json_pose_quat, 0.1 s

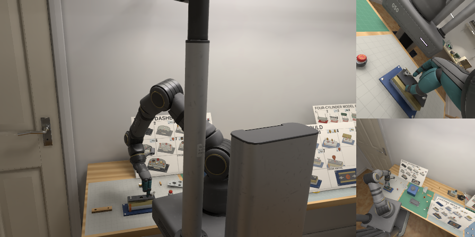R 325 157 888, 0 0 -100, -100 0 0, 17, tips 12 18 105, 12 60 106, 6 37 62. Base. Camera -630 468 1472, 87 -41 -27, -42 -91 1
{"arm": {"position": [0.325, 0.157, 0.888], "rotation": [0.000, 0.707, -0.708, -0.001], "gripper": 0.017, "thumb": [0.012, 0.018, 0.105], "index": [0.012, 0.060, 0.106], "middle": [0.006, 0.037, 0.062]}, "base": [0.000, 0.000, 0.000]}

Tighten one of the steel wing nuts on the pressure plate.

{"arm": {"position": [0.347, 0.160, 0.888], "rotation": [0.000, 0.706, -0.708, -0.001], "thumb": [0.013, 0.018, 0.105], "index": [0.012, 0.059, 0.106]}}
